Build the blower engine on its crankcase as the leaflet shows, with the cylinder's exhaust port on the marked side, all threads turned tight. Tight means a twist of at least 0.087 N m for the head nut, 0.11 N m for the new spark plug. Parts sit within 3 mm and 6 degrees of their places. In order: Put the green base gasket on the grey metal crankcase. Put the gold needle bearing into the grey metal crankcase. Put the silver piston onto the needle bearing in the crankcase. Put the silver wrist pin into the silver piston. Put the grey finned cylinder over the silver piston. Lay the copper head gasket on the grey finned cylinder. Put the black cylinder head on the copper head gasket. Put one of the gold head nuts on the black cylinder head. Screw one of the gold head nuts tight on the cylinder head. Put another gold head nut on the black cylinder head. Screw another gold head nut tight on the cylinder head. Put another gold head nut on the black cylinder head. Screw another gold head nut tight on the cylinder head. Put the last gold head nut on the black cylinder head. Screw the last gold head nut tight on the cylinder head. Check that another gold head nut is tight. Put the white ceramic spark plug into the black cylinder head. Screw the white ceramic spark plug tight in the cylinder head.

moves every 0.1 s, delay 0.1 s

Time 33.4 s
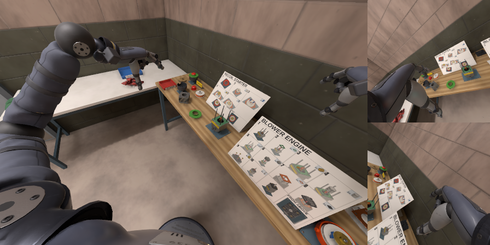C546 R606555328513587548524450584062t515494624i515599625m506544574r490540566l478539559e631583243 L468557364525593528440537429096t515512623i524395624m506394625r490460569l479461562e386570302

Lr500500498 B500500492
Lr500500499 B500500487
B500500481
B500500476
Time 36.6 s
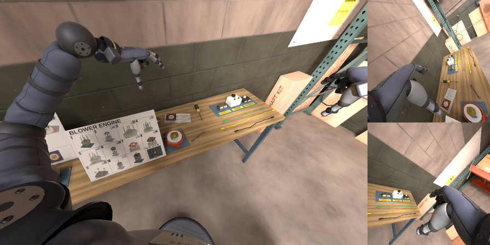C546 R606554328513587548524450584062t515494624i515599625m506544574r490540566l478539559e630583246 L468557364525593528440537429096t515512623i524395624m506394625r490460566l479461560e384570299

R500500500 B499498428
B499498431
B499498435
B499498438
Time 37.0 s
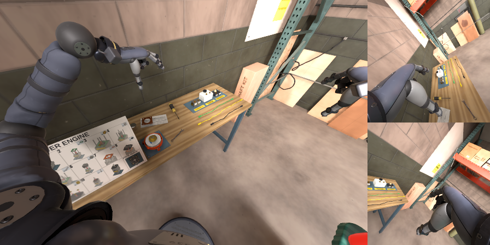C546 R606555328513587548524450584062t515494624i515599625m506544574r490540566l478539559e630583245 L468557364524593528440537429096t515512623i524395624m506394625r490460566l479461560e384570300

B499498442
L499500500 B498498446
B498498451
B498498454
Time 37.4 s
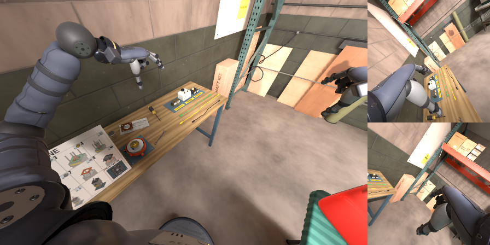C546 R606555328513587548524450584062t515494624i515599625m506544574r490540566l478539559e630583245 L468557364524593528440537429096t515512623i524395624m506394625r490460566l479461560e384570300

R499499500 B498498458
B498498464
L499500500 B498498469
R499500500 B499498474
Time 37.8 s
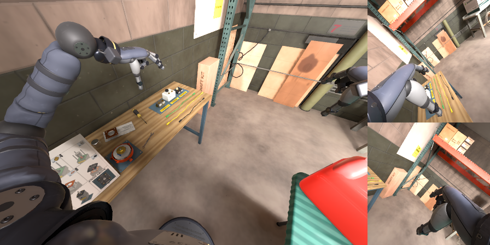C546 R606554328513587548524450583062t515494624i515599625m506544574r490540566l478539559e631583244 L468557364524593528440537429096t515512623i524395624m506394625r490460566l479461560e385570301

B499498479
R499500501 B498498485
L499500500 B498498490
L498500499
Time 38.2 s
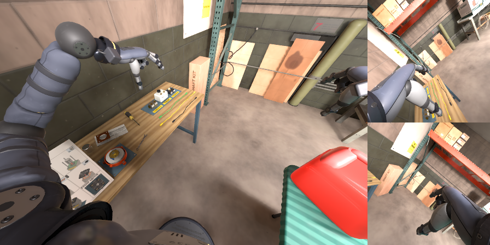C546 R606555328513587548524450584062t515495624i515599625m506544574r490540566l478539559e631583243 L468557364524593528440537429096t515512623i524395624m506394625r490460566l479461560e385570302

hold
hold
hold
hold
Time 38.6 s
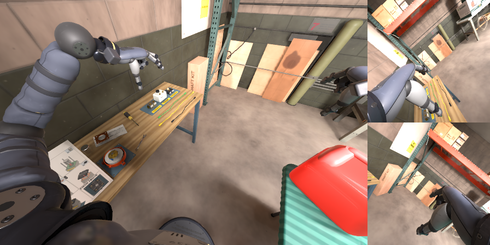C546 R606554328513587548524450584062t515494624i515599625m506544574r490540566l478539559e631583243 L468557364525593528440537429096t515512623i524395624m506394625r490460566l479461560e386570302

hold
B501500500
B504500500
B510500500
B517500502
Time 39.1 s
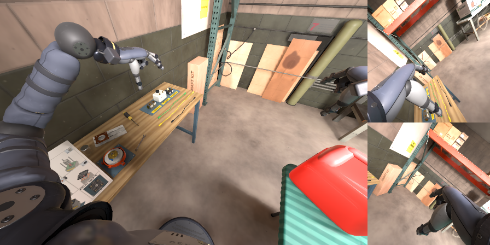C546 R606554328513587548524450583062t515494624i515599625m506544574r490540566l478539559e631583243 L468557364525593528440537429096t515512623i524395624m506394625r490460566l479461560e386570303

B524500505
B530501508
B536501509
B542501508
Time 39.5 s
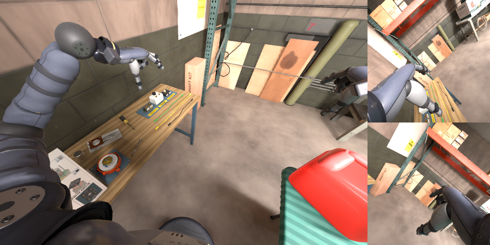C546 R606554328513587548524450583062t515494624i515599625m506544574r490540566l478539559e631583243 L468557364524593528440537429096t515512623i524395624m506394625r490460566l479461560e385570303

B547501507
B551502507
B556502506
B560502503
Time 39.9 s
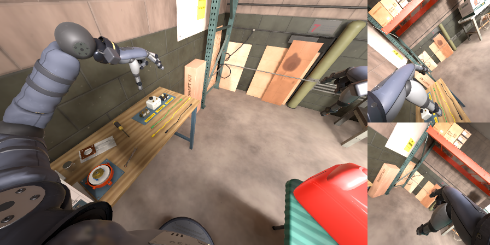C546 R606554328513587548524450583062t515494624i515599625m506544574r490540566l478539559e631583243 L468557364525593528440537429096t515512623i524395624m506394625r490460566l479461560e386570303

B564502501
B566502501
B569502499
B570501498
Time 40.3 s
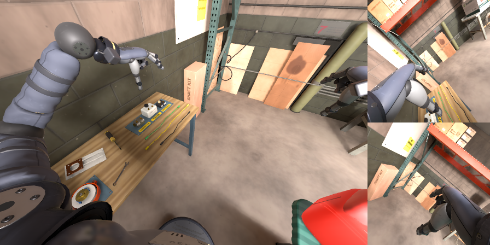C546 R606554328513587548524450583062t515494624i515599625m506544574r490540566l478539559e631583243 L468557364525593528440537429096t515512623i524395624m506394625r490460566l479461560e386570302

B571501497
B572501497
B572501498
B571501497
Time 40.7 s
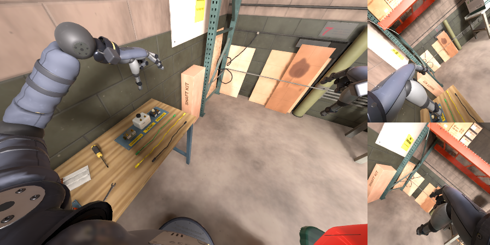C546 R606554328513587548524450584062t515494624i515599625m506544574r490540566l478539559e631583243 L468557364525593528440537429096t515512623i524395624m506394625r490460566l479461560e386570302

B569501498
B567500498
B565500497
B562500498
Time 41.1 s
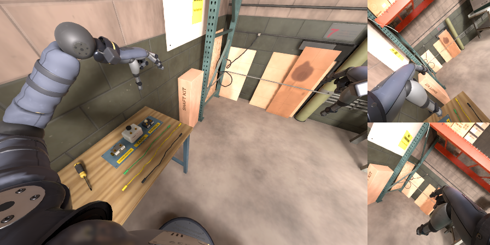C546 R606555328513587548524450584062t515495624i515599625m506544574r490540566l478539559e631583242 L468557364525593528440537429096t515512623i524395624m506394625r490460566l479461560e386570302

B558500500
B554500500
B549500500
B544500500
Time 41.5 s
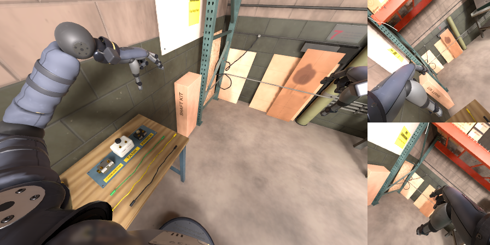C546 R606555328513587548524451584062t515494624i515599625m506544574r490540566l478539559e631583242 L468557364524593528440537429096t515512623i524395624m506394625r490460566l479461560e385570302

B538500500
B533500500
B527500500
B520500500
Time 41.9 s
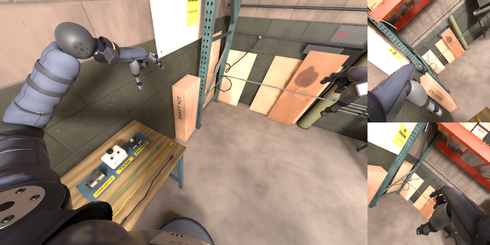C546 R606555328513587548524451584062t515494624i515599625m506544574r490540566l478539559e631583242 L468557364524593528440537429096t515512623i524395624m506394625r490460566l479461560e385570302

B513500500
B507500500
B502500503
B500500511
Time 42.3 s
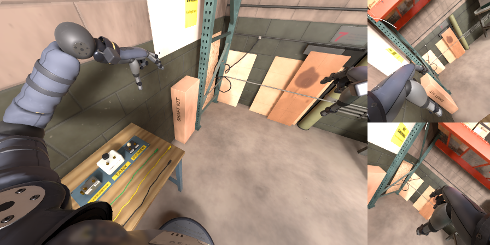C546 R606555328513587548524451584062t515495624i515599625m506544574r490540566l478539559e631583242 L468557364524593528440537429096t515512623i524395624m506394625r490460566l479461560e385570301

B500500521
R498500501 B500500532
L498501501 B500500541
B500500549
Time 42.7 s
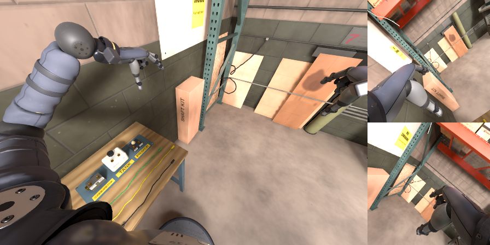C546 R606555328513587548524450583062t515494624i515599625m506544574r490540566l478539559e631583243 L468557364524593528440537429096t515512623i524395624m506394625r490460566l479461560e385570302

R499499500 L498500500 B500500556
R499499500 L498499499 B500501563
B500501569
B500501573
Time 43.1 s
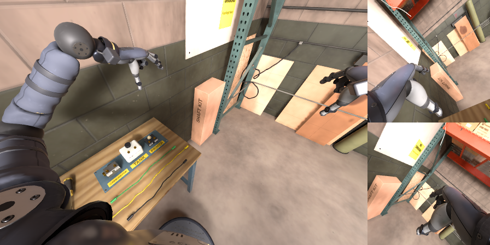C546 R606555329513587548524450584062t515494624i515599625m506544574r490540566l478539559e631583243 L467557364525593528440537429096t515512623i524395624m506394625r490460566l479461560e385570302

B500501576
B500501578
B500501579
B499501578
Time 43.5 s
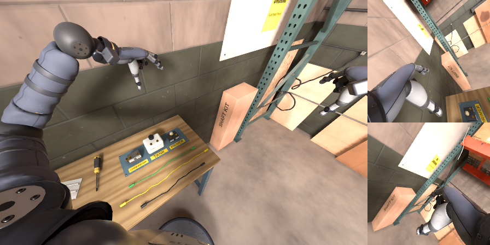C546 R606555329513587548524450584062t515495624i515599625m506544574r490540566l478539559e631583243 L467557364525593528440537429096t515512623i524395624m506394625r490460566l479461560e385570301

B499501576
B500501573
B500501569
B499501562
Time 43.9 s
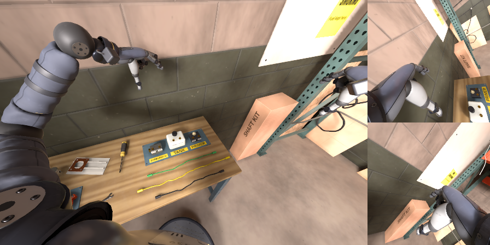C546 R606554329513587548524450584062t515494624i515599625m506544574r490540566l478539559e631583244 L467557364525593528440537429096t515512623i524395624m506394625r490460566l479461560e385570302

B499501555
B500501548
R501500498 B500501539
L502500500 B500501529
